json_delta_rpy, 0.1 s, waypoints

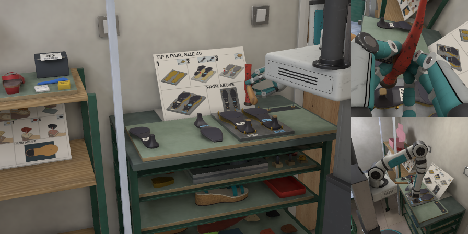R 441 49 207, 51 83 -23, 66 -54 -52, 16, tips 0 -30 145, 8 0 146, -1 4 146, -9 11 141, -28 -13 146. Base. Camera -843 1060 665, 83 -45 -34, -49 -87 -3

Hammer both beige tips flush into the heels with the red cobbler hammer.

{"arm": {"position": {"x": 5.6, "y": -16.1, "z": 7.3}, "rotation": {"roll": -4.7, "pitch": 2.2, "yaw": 0.7}, "grip": 0.13, "thumb": {"thumb_x": 0.0, "thumb_y": 30.4, "thumb_z": -18.7}, "index": {"index_x": -40.0, "index_y": 9.8, "index_z": -42.7}, "middle": {"middle_x": -21.5, "middle_y": -35.8, "middle_z": -42.8}, "ring": {"ring_x": 17.7, "ring_y": -23.8, "ring_z": -25.7}, "little": {"little_x": 41.5, "little_y": 19.5, "little_z": -32.5}}, "base": {"forward": 0.6, "left": -0.1, "turn_left": 0.0}}
